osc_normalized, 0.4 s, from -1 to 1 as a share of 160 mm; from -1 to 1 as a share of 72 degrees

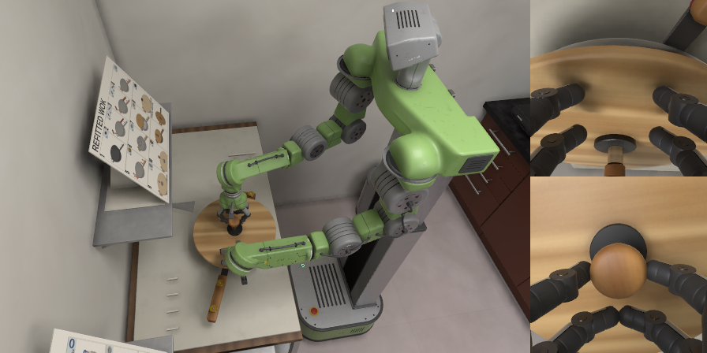R 503 -22 171, 0 0 -100, 99 -17 0, 36, tips 19 -25 147, 18 27 147, -18 7 141, -18 -7 141. L 505 109 135, 1 -52 -86, 100 3 0, 50, tips 18 33 146, 18 -33 146, -18 -33 147, -18 33 147. Base. Camera 539 723 1327, -12 -62 -78, -99 16 2

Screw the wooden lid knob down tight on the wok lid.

[-0.013, -0.002, 0.001, 0.001, -0.001, -0.087, 0.34, -0.001, -0.068, 0.014, 0.000, 0.084, 0.015, 0.000, 0.030, 0.001, 0.000, -0.021, 0.002, 0.000, 0.000, 0.000, 0.000, 0.000, 0.000, 0.15, 0.000, 0.000, 0.000, 0.000, 0.000, 0.000, 0.000, 0.000, 0.000, 0.000, 0.000, 0.000, 0.000, 0.000, 0.000]
